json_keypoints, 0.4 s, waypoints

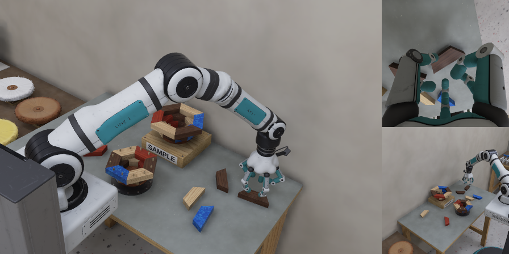R 616 -343 69, 0 0 -100, -99 -11 0, 57, tips 0 -37 147, 26 -8 108, 21 30 147, -22 29 147, -25 -9 108. Base. Camera -457 -633 1048, 72 38 -58, 52 -85 8
{"arm": {"points": [615.5, -342.2, 189.4, 654.1, -338.4, 69.4, 577.5, -346.9, 69.3], "thumb": [0.0, -36.5, 146.9], "index": [25.7, -8.1, 108.2], "middle": [21.4, 30.0, 147.1], "ring": [-21.6, 29.1, 147.1], "little": [-25.3, -8.6, 108.3]}, "base": [0.0, 0.0, 0.000]}

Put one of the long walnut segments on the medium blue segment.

{"arm": {"points": [615.4, -340.0, 139.8, 654.2, -336.1, 19.9, 577.2, -344.7, 19.8], "index": [25.8, -8.1, 108.1], "middle": [21.5, 30.1, 147.8], "ring": [-21.7, 29.2, 147.1], "little": [-25.8, -8.7, 108.5]}, "base": [0.0, 0.1, 0.000]}
